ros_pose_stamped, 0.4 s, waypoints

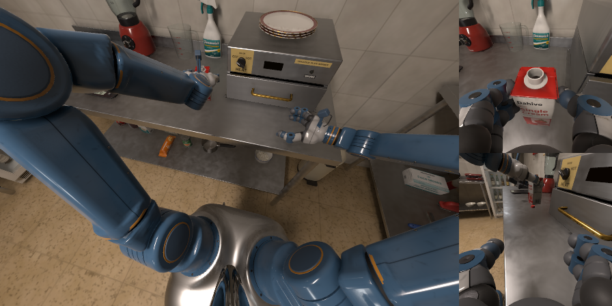R 457 -98 88, 33 92 -21, 94 -34 0, 85, tips 0 -55 116, 15 53 117, -15 53 117. L 558 255 147, 88 30 -38, 31 -95 -2, 47, tips 0 36 116, 16 -35 117, -15 -32 117. Camera 47 17 494, 51 13 -85, 25 -97 0
right_pose: {position: {x: 0.4569, y: -0.0979, z: 0.0878}, orientation: {x: -0.636, y: -0.446, z: -0.516, w: 0.361}}
right_gripper: {position: 0.0853}
right_thumb: {thumb_x: 0.0000, thumb_y: -0.0548, thumb_z: 0.1161}
right_index: {index_x: 0.0154, index_y: 0.0530, index_z: 0.1172}
right_middle: {middle_x: -0.0152, middle_y: 0.0531, middle_z: 0.1172}
left_pose: {position: {x: 0.5579, y: 0.2554, z: 0.1468}, orientation: {x: -0.821, y: -0.126, z: -0.548, w: 0.097}}
left_gripper: {position: 0.0468}
left_thumb: {thumb_x: 0.0000, thumb_y: 0.0363, thumb_z: 0.1158}
left_index: {index_x: 0.0156, index_y: -0.0346, index_z: 0.1171}
left_middle: {middle_x: -0.0154, middle_y: -0.0317, middle_z: 0.1166}

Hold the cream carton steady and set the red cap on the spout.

right_pose: {position: {x: 0.4568, y: -0.0974, z: 0.0879}, orientation: {x: -0.638, y: -0.444, z: -0.518, w: 0.358}}
right_gripper: {position: 0.0859}
right_thumb: {thumb_x: 0.0000, thumb_y: -0.0559, thumb_z: 0.1159}
right_index: {index_x: 0.0154, index_y: 0.0534, index_z: 0.1171}
right_middle: {middle_x: -0.0152, middle_y: 0.0535, middle_z: 0.1172}
left_pose: {position: {x: 0.5604, y: 0.2540, z: 0.1488}, orientation: {x: -0.820, y: -0.126, z: -0.549, w: 0.097}}
left_gripper: {position: 0.0328}
left_thumb: {thumb_x: 0.0000, thumb_y: 0.0275, thumb_z: 0.1133}
left_index: {index_x: 0.0148, index_y: -0.0246, index_z: 0.1142}
left_middle: {middle_x: -0.0149, middle_y: -0.0282, middle_z: 0.1163}
